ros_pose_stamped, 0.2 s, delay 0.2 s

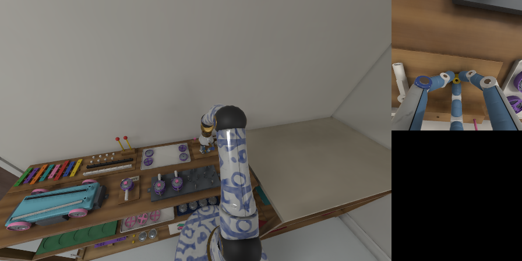R 562 -56 804, -1 1 -100, 38 92 1, 10, tips 0 -13 147, 11 6 147, -12 7 147. Base. Camera 22 132 1486, 73 -17 -66, -22 -98 0
pose: {position: {x: 0.5623, y: -0.0555, z: 0.8043}, orientation: {x: -0.194, y: -0.981, z: -0.004, w: 0.005}}
gripper: {position: 0.0103}
thumb: {thumb_x: 0.0000, thumb_y: -0.0131, thumb_z: 0.1469}
index: {index_x: 0.0107, index_y: 0.0062, index_z: 0.1465}
middle: {middle_x: -0.0123, middle_y: 0.0067, middle_z: 0.1467}
base: {forward: 0.0000, left: 0.0000, turn_left: 0.000}

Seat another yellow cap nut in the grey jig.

pose: {position: {x: 0.5589, y: -0.0537, z: 0.8178}, orientation: {x: -0.194, y: -0.981, z: -0.004, w: 0.005}}
gripper: {position: 0.0000}
thumb: {thumb_x: 0.0000, thumb_y: -0.0099, thumb_z: 0.1454}
index: {index_x: 0.0065, index_y: 0.0039, index_z: 0.1446}
middle: {middle_x: -0.0078, middle_y: 0.0042, middle_z: 0.1444}
base: {forward: 0.0001, left: 0.0001, turn_left: 0.000}
